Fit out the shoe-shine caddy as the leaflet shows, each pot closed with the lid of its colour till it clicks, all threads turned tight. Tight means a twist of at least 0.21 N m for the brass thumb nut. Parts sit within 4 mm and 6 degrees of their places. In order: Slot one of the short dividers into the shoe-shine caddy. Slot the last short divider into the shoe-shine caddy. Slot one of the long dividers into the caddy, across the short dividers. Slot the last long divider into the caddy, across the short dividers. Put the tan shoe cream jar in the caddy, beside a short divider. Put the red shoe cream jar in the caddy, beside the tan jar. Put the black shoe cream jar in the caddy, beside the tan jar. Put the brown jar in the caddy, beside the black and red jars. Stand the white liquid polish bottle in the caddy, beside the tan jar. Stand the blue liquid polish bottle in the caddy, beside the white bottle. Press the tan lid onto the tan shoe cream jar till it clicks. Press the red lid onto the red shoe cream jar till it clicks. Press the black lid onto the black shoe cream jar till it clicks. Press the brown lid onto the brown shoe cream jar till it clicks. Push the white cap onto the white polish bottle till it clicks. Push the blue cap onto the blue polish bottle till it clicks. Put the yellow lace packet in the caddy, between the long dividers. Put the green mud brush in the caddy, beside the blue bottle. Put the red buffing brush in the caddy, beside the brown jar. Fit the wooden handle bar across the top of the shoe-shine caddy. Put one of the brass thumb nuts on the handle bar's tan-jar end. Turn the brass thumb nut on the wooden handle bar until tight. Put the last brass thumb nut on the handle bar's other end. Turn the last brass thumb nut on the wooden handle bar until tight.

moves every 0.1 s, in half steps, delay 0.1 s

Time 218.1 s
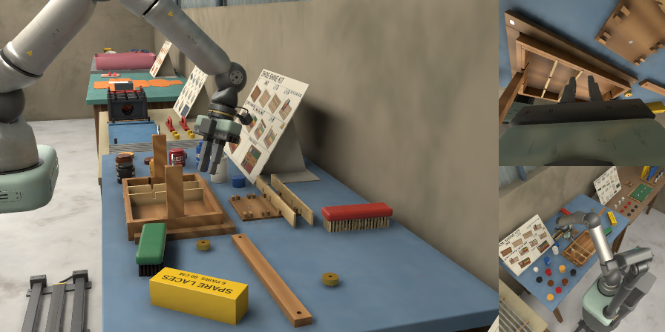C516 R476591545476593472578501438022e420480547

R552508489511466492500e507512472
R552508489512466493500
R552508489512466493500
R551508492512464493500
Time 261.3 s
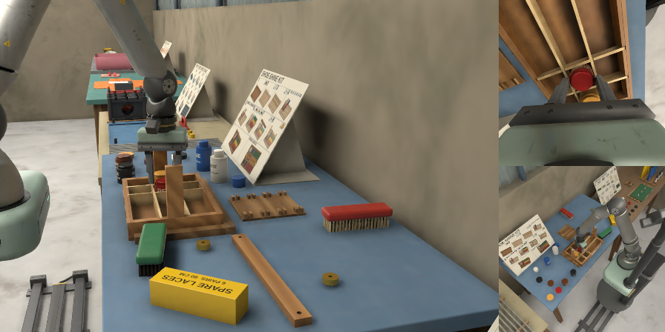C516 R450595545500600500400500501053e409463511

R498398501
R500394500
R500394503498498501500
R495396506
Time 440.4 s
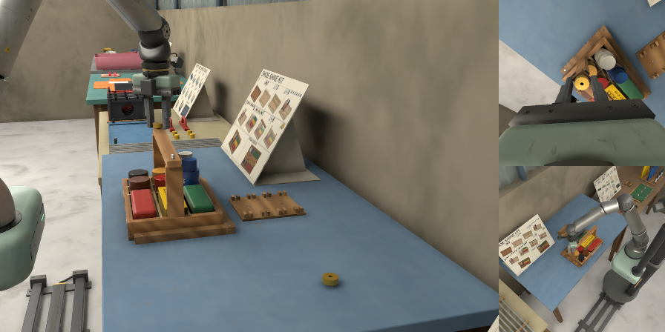C516 R444568568500600500595500468035e411465496

R500500500500396500500e526506485
R500498500500396500500
R500500500500396500500
R498500501500396500500
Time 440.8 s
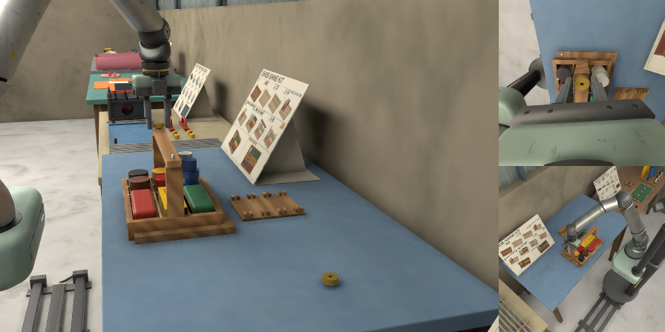C516 R444568568500600500589500546035e417466493

R500500500500398500500
R500500500500396500500
R500500500500396500500
R500500500500396500500
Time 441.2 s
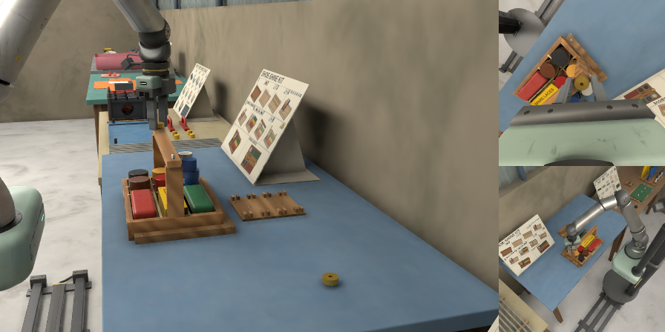C516 R444568568500600500529500596035e422468490

R502502499500398500500
R502500499500414500500
R500500500500434500500
R500500503501464502500
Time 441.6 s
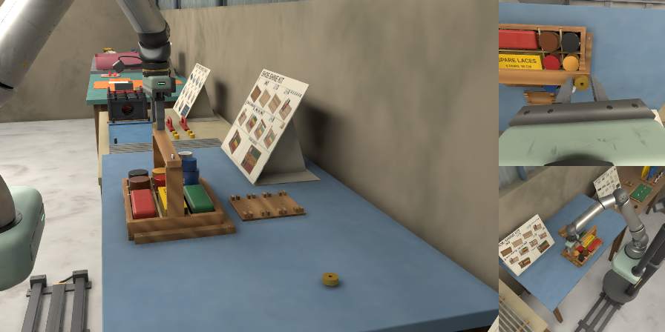C516 R444568568500600499456501590035e428471487

R500502500501490502500
hold
hold
hold
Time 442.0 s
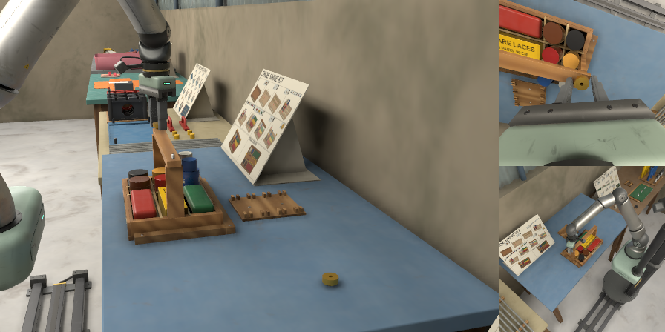C516 R444568568500600500442500582035e430472487

R500500500500500500465
hold
hold
hold
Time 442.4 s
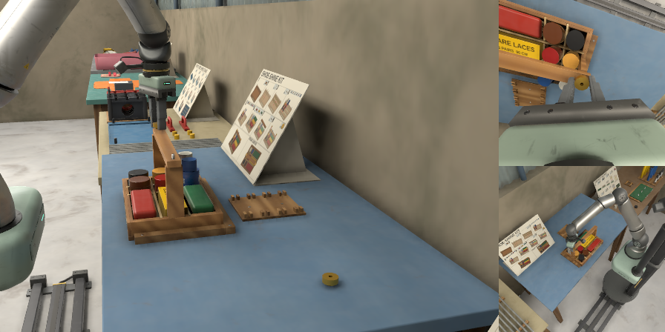C516 R444568568500600500442500582027e430472487

R500500500500514500500
R500500500500540500500
R500500500500568500500
R500500500500588500500
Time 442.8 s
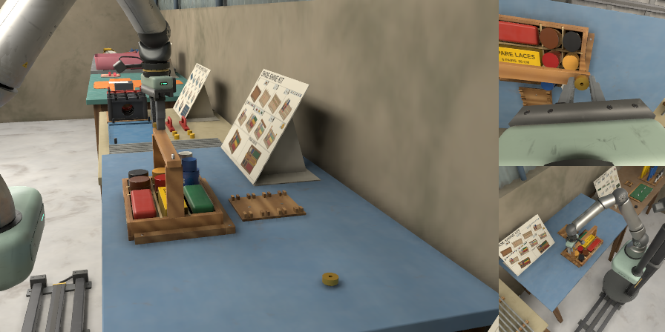C516 R444568568500600500461500592027e428471487

R500500500500600500500
R500500500500604500500
R500500500499604498500
R500500500499604498500
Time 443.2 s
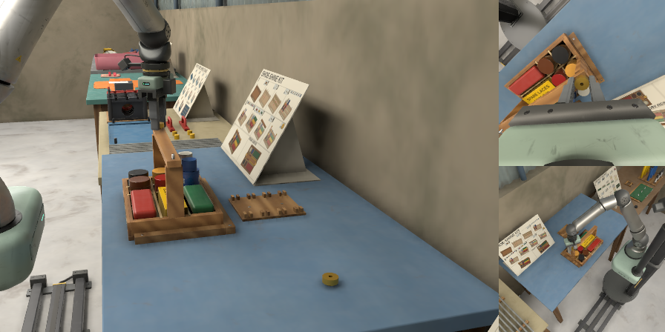C516 R444568568500600500536500593027e422468490

R500500500500604500500
R500500500500604500500
R500500500500604500500
R500500500500604500500
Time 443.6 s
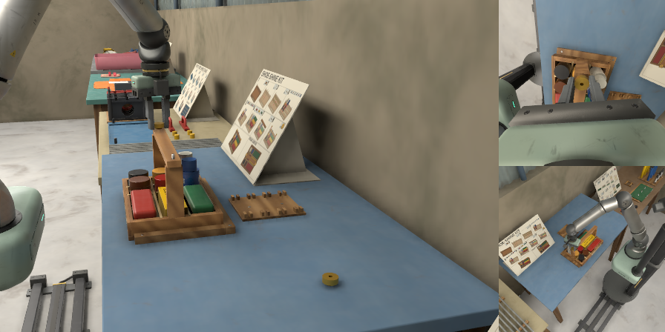C516 R444568568500600500592500539027e416466493

R500500500500604500500
R500500500500604500500
R500500500500604500500
R500500500500604500500
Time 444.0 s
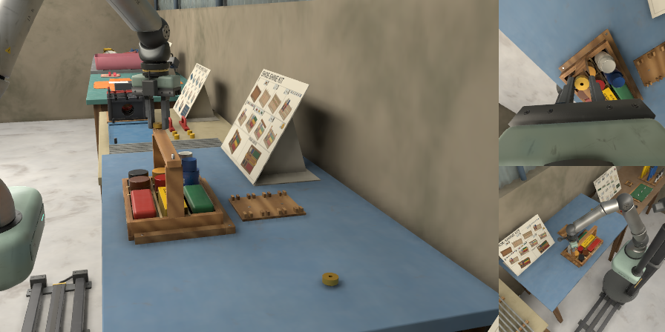C516 R444568568500600500592500461027e411465496

R500500500500604500500
R500500500500604500500
R500500500500604500500
R500500500500604500500
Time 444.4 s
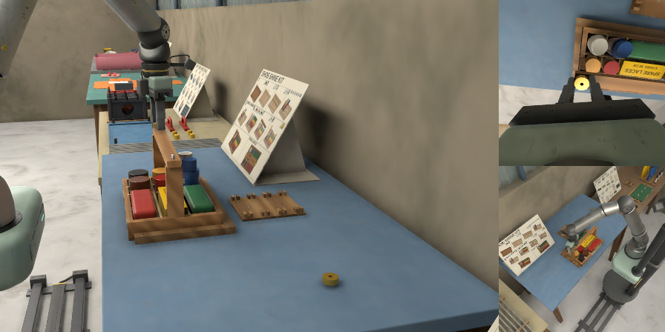C516 R444568568500600500536500407027e407465498

R500500500500606500500
R500500500500606500500
R500500500500604500500
R500500500500604500500
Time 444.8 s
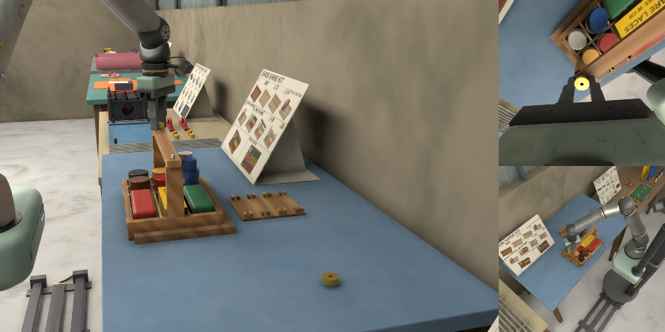C516 R444568568500600500458500409027e403464501

R500500500500604500500
R500500500500604500500
R500500500500604500500
R500500500500604500500
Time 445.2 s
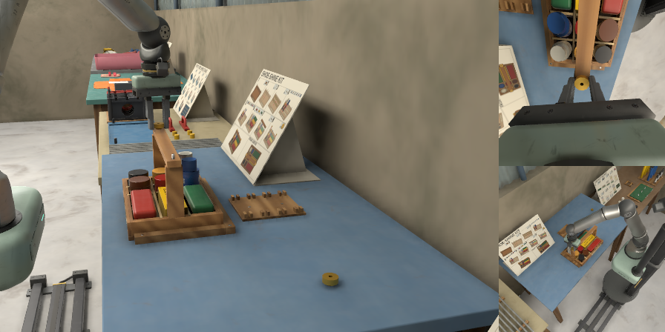C516 R444568568500600500405500467027e400465503

R500500500500594500500
R500500500500578500500
R500500500500552500500
R500500500500522500500
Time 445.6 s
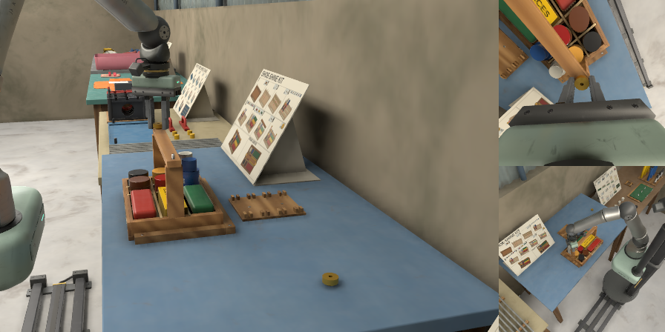C516 R444568568500600500405500532027e396465505

hold
hold
R500500500500500500510
R500500500500500500508
hold
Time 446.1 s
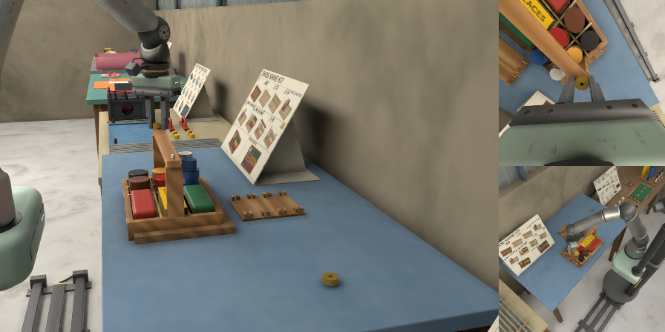C516 R444568568500600500407500537032e396465506

hold
R500500500500496500500
R500500500500474500500
R500500500500446500500
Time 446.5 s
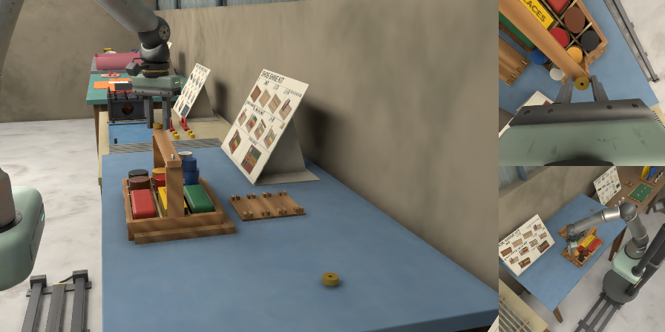C516 R444568568500600500407500536035e396465505

R500500500500422500500
R500500500500404500500
R500500500500398500500
R500500500500396500500
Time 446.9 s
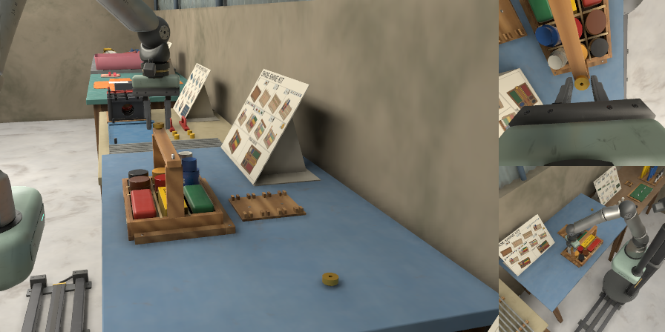C516 R444568568500600500402500480035e398465504

R500500500500396500500
R500500500500396500500
R500500500500396500500
R500500500500396500500
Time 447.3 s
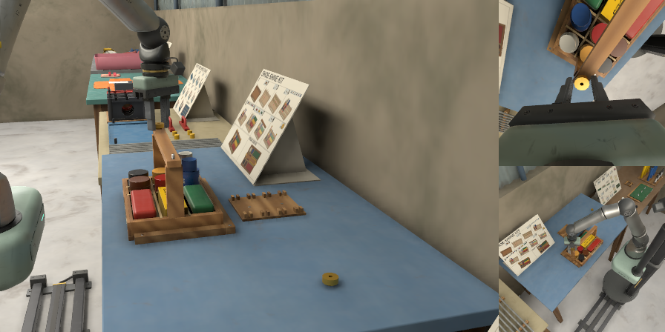C516 R444568568500600500446500416035e402464501

R500500500500396500500
R500500500500396500500
R500500500500396500500
R500500500500396500500
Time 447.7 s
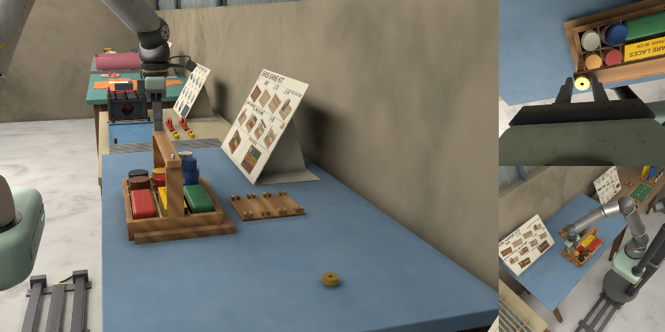C516 R444568568500600500523500403035e406465499

R500500500498396501500
R500500500498396501500
R500500500500396500500
R500500500500398500500
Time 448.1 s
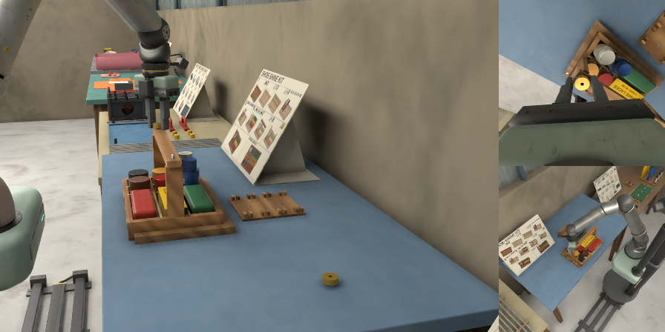C516 R444568568500600500586500449035e410465497

R500500500500396500500
R500500500500396500500e528506484
R502500499500396500500
R502500499500396500500
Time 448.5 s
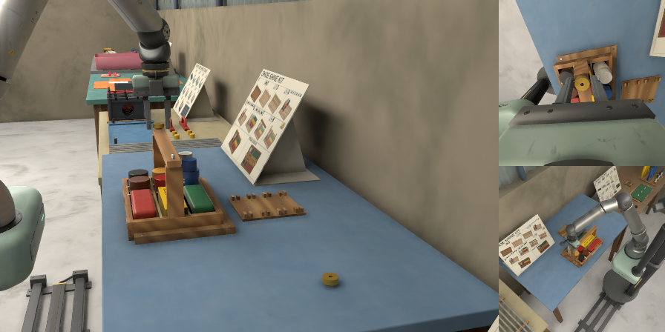C516 R444568568500600500597500526035e415466494

R500500500500396500500
R500500500500396500500
R500502500500398500500
R500500500500398500500
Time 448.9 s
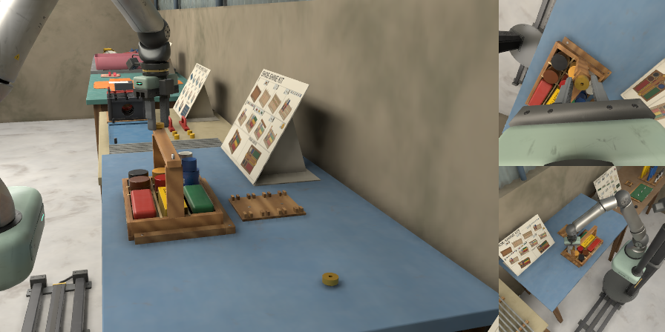C516 R444568568500600500548500588035e421468491

R500500500500396500500
R500500500501398502500
R500500500500414500500
R500500500500436500500
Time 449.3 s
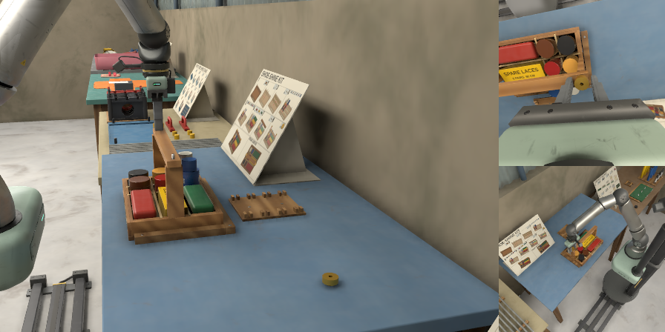C516 R444568568500600500471500596035e427470488

R498500501500464500500
hold
R500500500
R500500500500500500465
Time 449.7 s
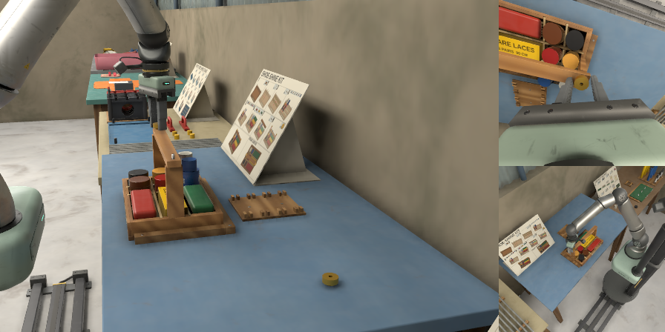C516 R444568568500600500443500582035e430472487

hold
hold
R500500500
R500500500500504500500
R500500500500528500500
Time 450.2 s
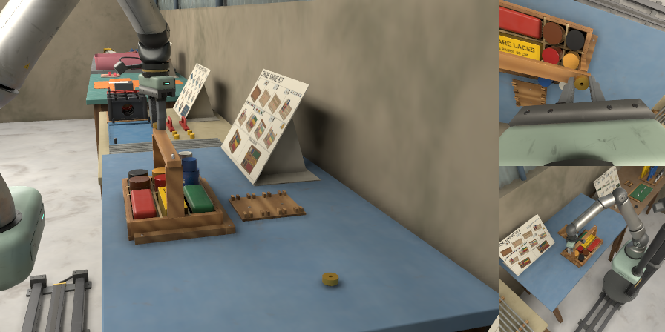C516 R444568568500600500443500582026e430472487

R500500500500554500500
R500500500500578500500
R500500500500596500500
R500500500500604500500
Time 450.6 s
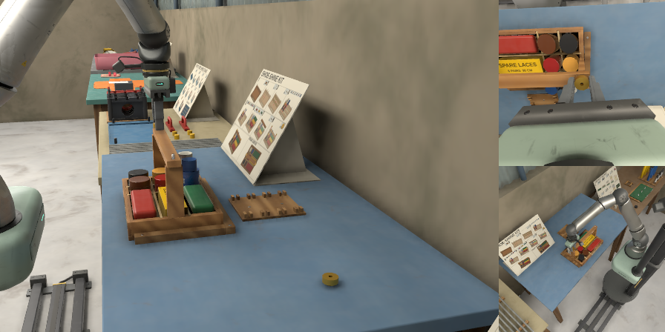C516 R444568568500600500478500598026e426470488

R500500500500604500500
R500500500500604500500
R500500500500604500500
R500500500500604500500
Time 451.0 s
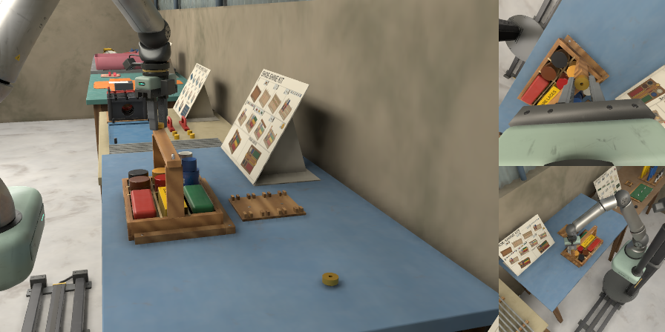C516 R444568568500600500555500584026e420468491

R500500500500604500500
R500500500500604500500
R500500500500604500500
R500500500500604500500
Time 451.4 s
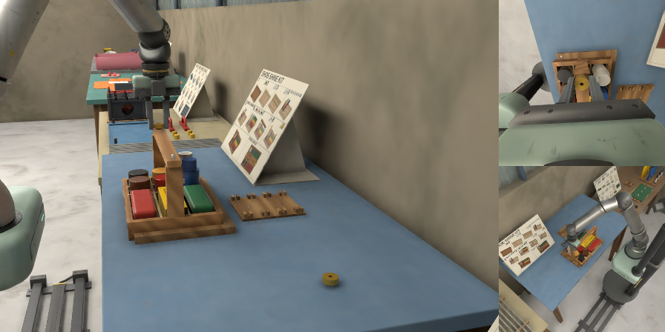C516 R444568568500600500598500519026e415466494

R500500500500604500500
R500500500500604500500
R500500500500604500500
R500500500498604501500
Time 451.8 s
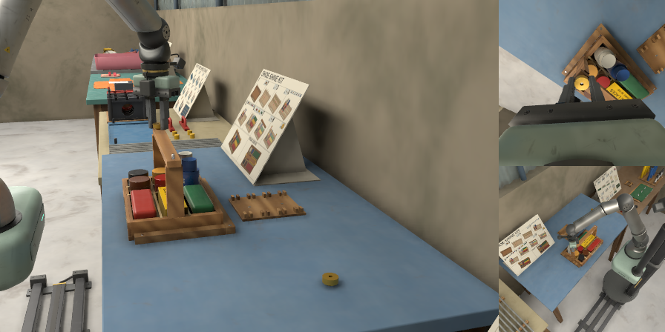C516 R444568568500600500582500443026e410465497

R500502500498604501500
R500502500500604500500
R500502500500604500500
R500502500500604500500
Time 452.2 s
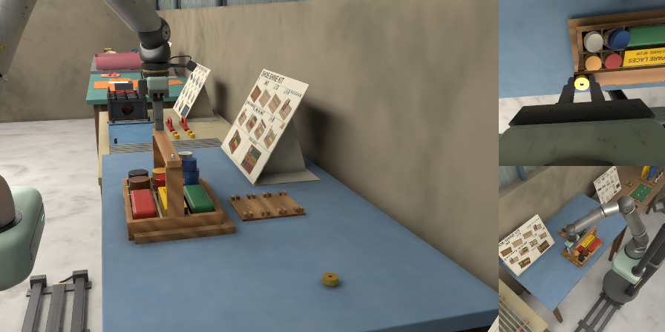C516 R444568568500600500516500401026e406465499

R500502500500606500500
R500502500500606500500
R500502500500604500500
R500502500500604500500
